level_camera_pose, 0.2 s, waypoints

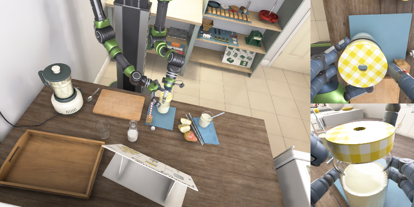R 172 923 765, 61 26 -75, -78 0 -63, 70, tips 0 -42 145, 12 46 146, -12 46 146. L 174 860 758, 1 100 1, -31 1 -95, 77, tips 0 48 145, 12 -47 147, -12 -47 147. Base. Camera 1010, 10 78 62, 99 -12 0
R543731441561526425422500437070t500500500i500500500m500500500 L544715440501600501469501405077t500500500i500500500m500500500 B500500500

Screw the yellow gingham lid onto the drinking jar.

R543731441561526425422500437056t500539489i500464492m500464493 L543715439501600499499499400069t500495500i500504500m500504500
